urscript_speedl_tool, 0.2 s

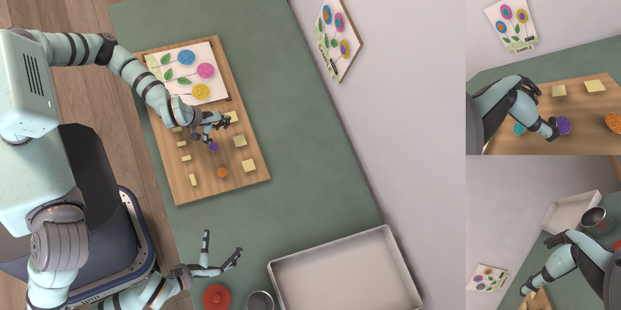R 92 1264 270, 41 -5 91, 85 38 -36, 81, tips 13 -10 103, 18 89 104, 3 90 105. L 88 1401 626, 33 89 -31, -73 2 -69, 32, tips 13 -7 94, 13 -67 91, 5 -37 62. Base. Camera 1465, 9 92 37, 100 -9 0

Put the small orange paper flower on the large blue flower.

speedl(in_tool([0.000, 0.001, -0.001, 0.00, 0.00, 0.00]), a=5) # right
rq_move(0) # right
set_thumb([0.000, 0.000, 0.000]) # right
set_index([0.000, 0.000, 0.000]) # right
set_middle([0.000, 0.000, 0.000]) # right
speedl(in_tool([0.152, 0.131, 0.110, -0.06, -0.01, -0.04]), a=5) # left
rq_move(164) # left
set_thumb([0.002, -0.012, -0.005]) # left
set_index([0.000, 0.000, 0.000]) # left
set_middle([0.000, 0.000, 0.000]) # left
set_base([0.000, 0.000, 0.00])
